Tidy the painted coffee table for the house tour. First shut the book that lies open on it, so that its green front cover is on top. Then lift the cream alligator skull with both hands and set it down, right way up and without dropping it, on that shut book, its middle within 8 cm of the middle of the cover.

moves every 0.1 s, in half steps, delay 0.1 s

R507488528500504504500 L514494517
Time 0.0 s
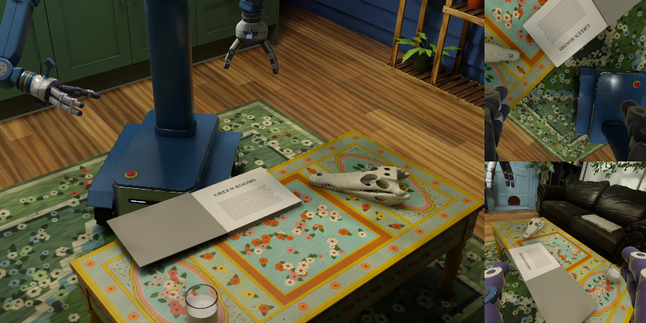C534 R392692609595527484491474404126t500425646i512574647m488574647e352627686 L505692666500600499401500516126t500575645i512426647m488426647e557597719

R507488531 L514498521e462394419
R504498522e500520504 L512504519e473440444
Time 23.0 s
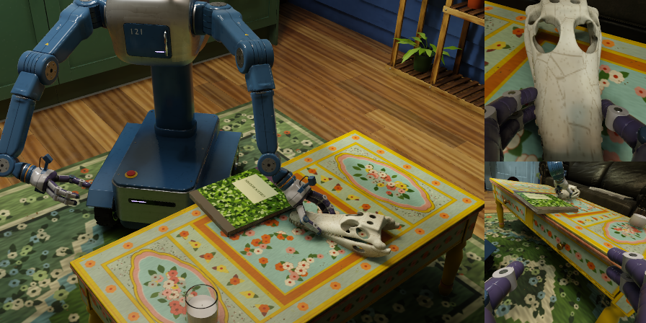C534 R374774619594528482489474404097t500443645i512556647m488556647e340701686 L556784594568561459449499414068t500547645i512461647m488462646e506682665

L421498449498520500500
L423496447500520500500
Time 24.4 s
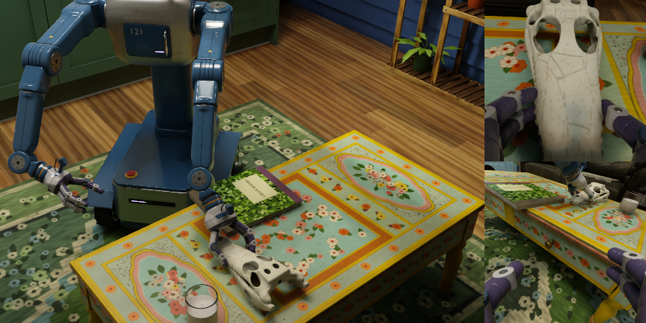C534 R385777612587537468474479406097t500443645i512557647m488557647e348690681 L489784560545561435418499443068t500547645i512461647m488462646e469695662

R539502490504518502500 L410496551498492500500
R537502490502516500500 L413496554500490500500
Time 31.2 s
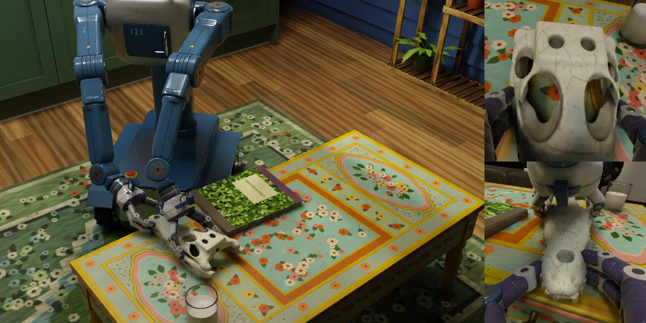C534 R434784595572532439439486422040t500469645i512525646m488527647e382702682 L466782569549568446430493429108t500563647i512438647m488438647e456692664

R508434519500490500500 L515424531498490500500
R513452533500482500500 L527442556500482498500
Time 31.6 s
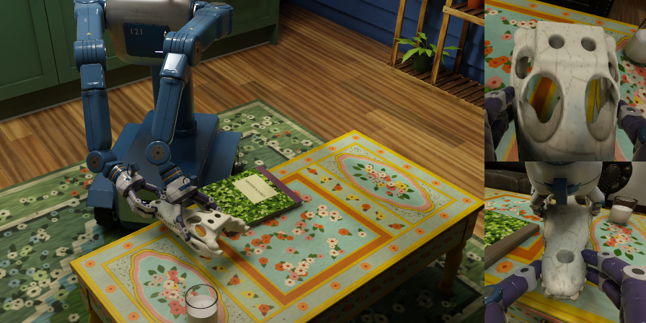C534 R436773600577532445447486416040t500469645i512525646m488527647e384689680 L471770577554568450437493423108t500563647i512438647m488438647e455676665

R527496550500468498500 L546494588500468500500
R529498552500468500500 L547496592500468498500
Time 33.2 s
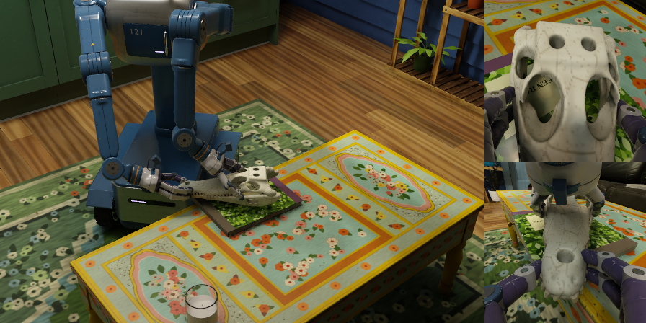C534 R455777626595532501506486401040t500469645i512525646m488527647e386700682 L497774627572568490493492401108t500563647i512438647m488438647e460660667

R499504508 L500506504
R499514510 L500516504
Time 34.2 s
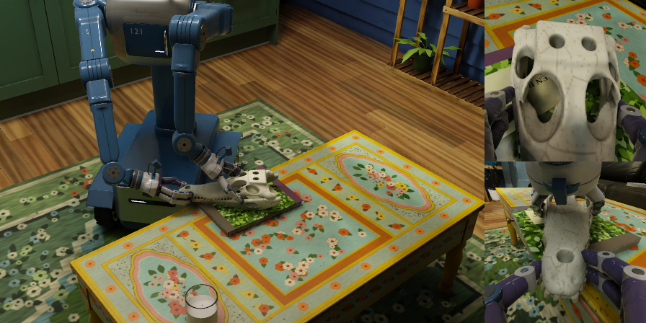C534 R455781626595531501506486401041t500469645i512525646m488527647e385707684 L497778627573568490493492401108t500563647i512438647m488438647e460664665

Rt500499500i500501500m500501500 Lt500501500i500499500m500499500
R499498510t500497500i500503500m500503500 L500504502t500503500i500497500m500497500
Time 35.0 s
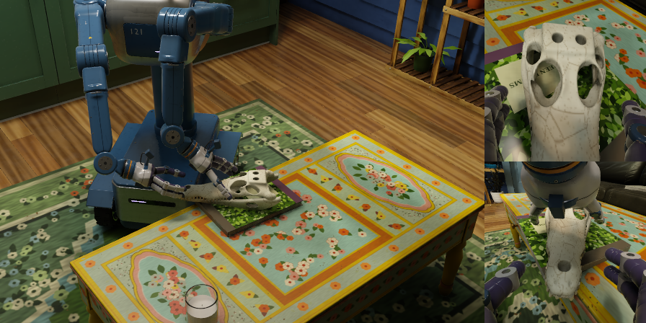C534 R448769627594533501506487401098t500442646i512557646m488557647e384687680 L487769628573568489493492401126t500576646i512426647m488426647e450656671

R437450530499500512500m500501500 L530424543
R427456537500502516500 L549420552498502500500
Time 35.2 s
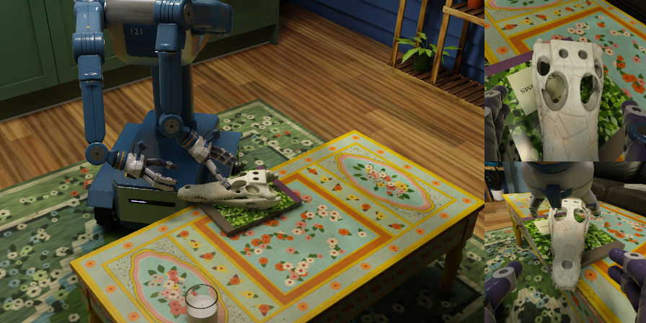C534 R441763629593537501506487401100t500441645i512558646m488559647e383677680 L490761632572568489493492401126t500575646i512426647m488426647e451647675

R420462544498502520500 L561420555
R416468548498502522500 L566426556500500502500
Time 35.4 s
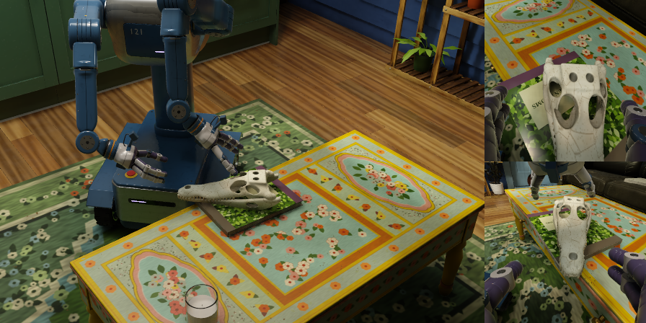C534 R434760632591542499505487401100t500441645i512558646m488558647e382671681 L494754637572568488492491401126t500575646i512426647m488426647e452642678

R411470553498504522500 L570428558500500502500
R416474552498504522500 L566436556498502500500
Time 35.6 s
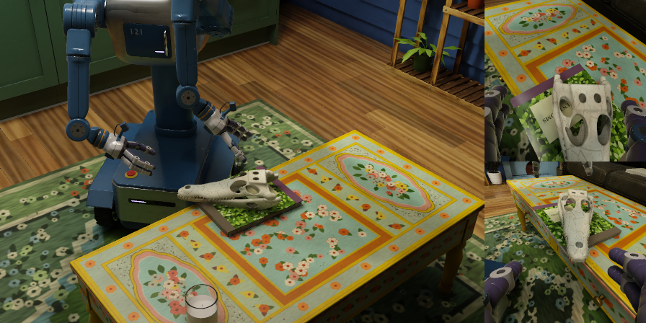C534 R425757638587549497505486401100t500441645i512558646m488558647e379661683 L501746643571570488492491401126t500575646i512426647m488426647e459633682

R449484535 L542462536
R483496514 L517488512
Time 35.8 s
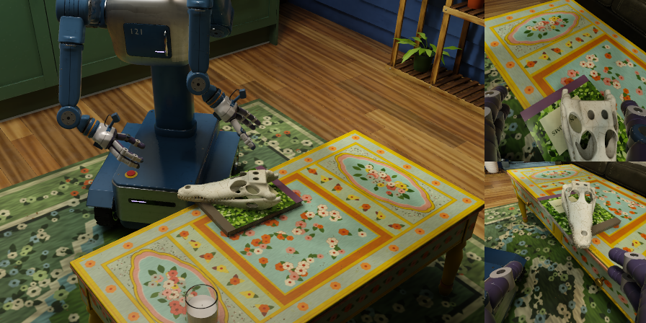C534 R416754643583555495504486401100t500441645i512558646m488558647e376652686 L507739648570570486491490401126t500575646i512426647m488426647e471625687

hold
hold
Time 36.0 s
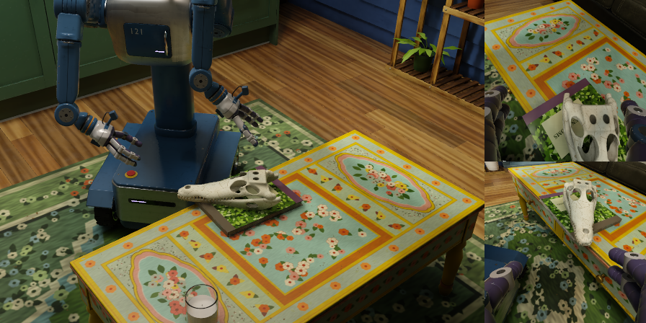C534 R416754643583555496504486401100t500441645i512558646m488558647e374650686 L508739648571570486491490401126t500575646i512426647m488426647e474623688

R503500506500500502500
hold
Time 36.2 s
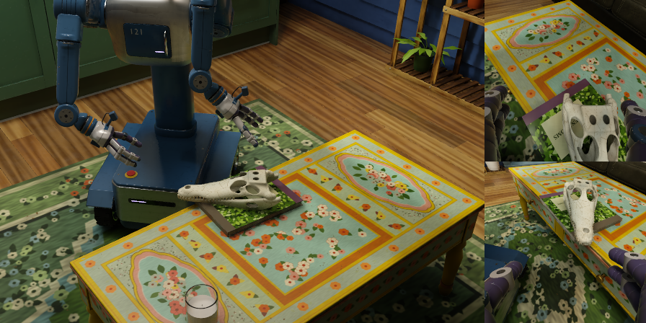C534 R416754643583556496504486401100t500441645i512558646m488558647e375650686 L508739648571569487491490401126t500575646i512426647m488426647e474623688

hold
L502504504
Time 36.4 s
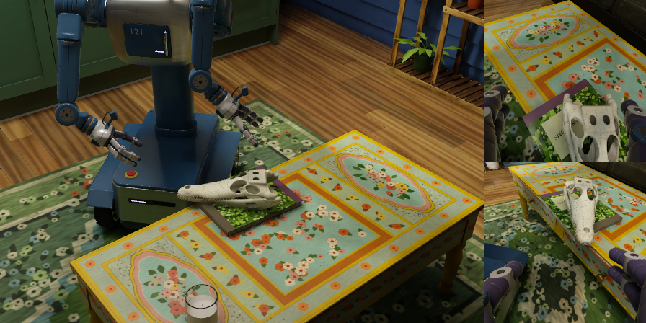C534 R416754643583556496504486401100t500441645i512558646m488558647e375650686 L508739648571569487491490401126t500575646i512426647m488426647e474624688

L502502504
hold
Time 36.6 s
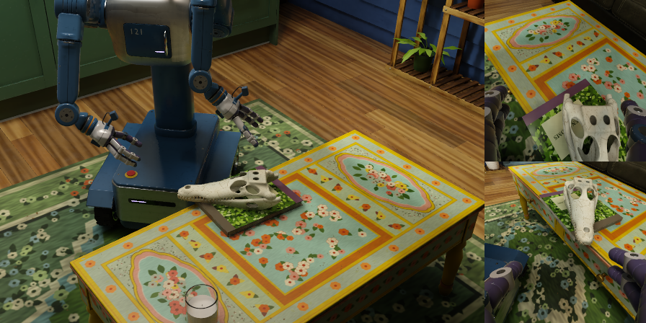C534 R416754643583556496504486401100t500441645i512558646m488558647e375650686 L508739648571569487491490401126t500575646i512426647m488426647e474624688

hold
hold
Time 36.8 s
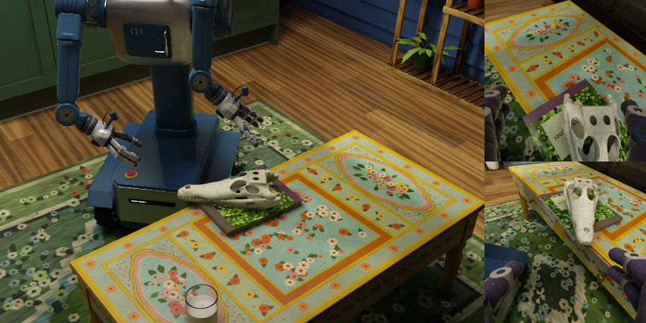C534 R416754643583556496504486401100t500441645i512558646m488558647e375650686 L508739648571569487491490401126t500575646i512426647m488426647e474624688

hold
hold
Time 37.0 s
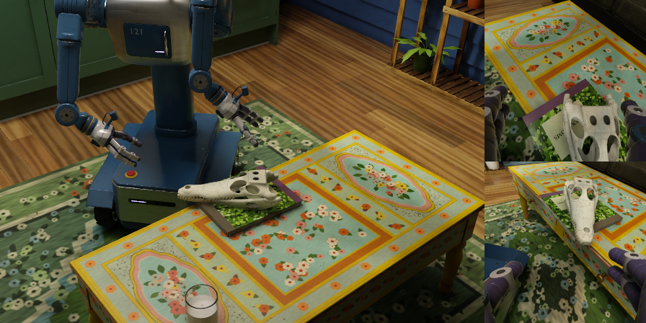C534 R416754643583556496504486401100t500441645i512558646m488558647e375650686 L508739648571569487491490401126t500575646i512426647m488426647e474624688

hold
hold
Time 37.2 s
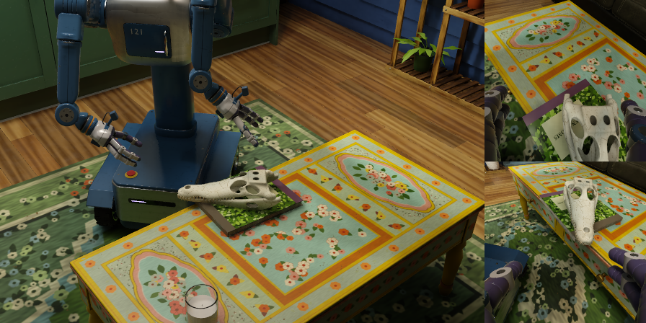C534 R416754643583556496504486401100t500441645i512558646m488558647e375650686 L508739648571569487491490401126t500575646i512426647m488426647e474624688

hold
hold
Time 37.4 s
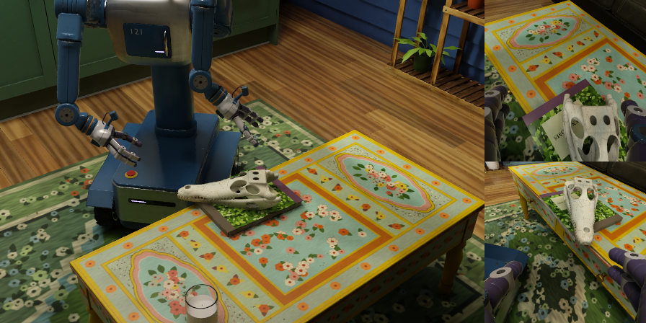C534 R416754643583556496504486401100t500441645i512558646m488558647e375650686 L508739648571569487491490401126t500575646i512426647m488426647e474624688

done
